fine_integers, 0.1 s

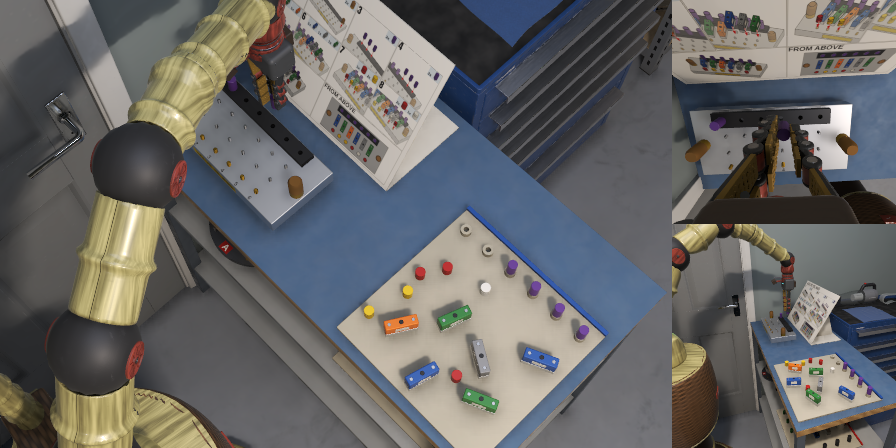R 609 407 151, 0 -1 -100, 10 -100 1, 14. Camera 185 -400 1658, 22 33 -92, 80 -60 -3
60931,40718,15090,31286,1506,65,1443

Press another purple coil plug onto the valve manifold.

59623,45725,14583,31353,1509,60,0
